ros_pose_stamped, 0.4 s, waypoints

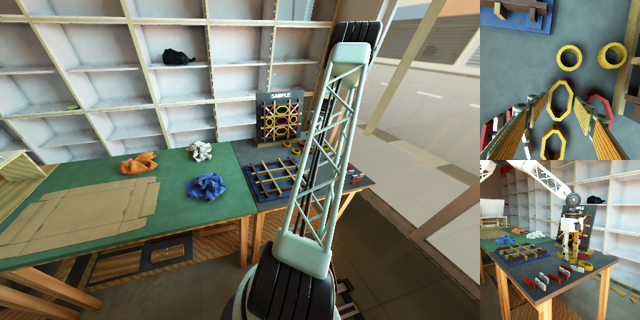R 291 -889 42, 0 0 -100, 83 -56 0, 69. Base. Camera 37 145 651, 52 -59 -61, -75 -66 0
pose: {position: {x: 0.2914, y: -0.8889, z: 0.0422}, orientation: {x: 0.884, y: 0.468, z: 0.001, w: 0.000}}
gripper: {position: 0.0691}
base: {forward: 0.0000, left: 0.0000, turn_left: 0.000}

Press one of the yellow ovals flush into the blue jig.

pose: {position: {x: 0.2912, y: -0.8893, z: 0.0401}, orientation: {x: 0.884, y: 0.468, z: 0.001, w: 0.001}}
gripper: {position: 0.0500}
base: {forward: 0.0002, left: -0.0001, turn_left: 0.000}
